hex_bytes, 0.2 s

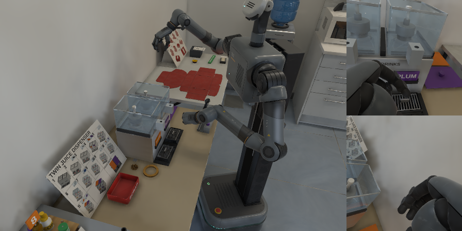R -69 610 1535, -8 100 -2, -93 -9 -34, 31, tips 16 23 123, 26 70 125, 6 71 124, -13 40 66. L 110 897 1197, 18 72 67, 98 -9 -17, 21, tips 17 -20 124, 26 -72 125, 6 -44 75, -13 -40 67. Base. Camera 1115, 0 59 81, 100 -1 0

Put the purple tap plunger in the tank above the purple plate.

800800800800800800AD68008008008008008008008008008008008007F08F7A3E7EF81D802C7F800800800800800800800800800800800800800800800
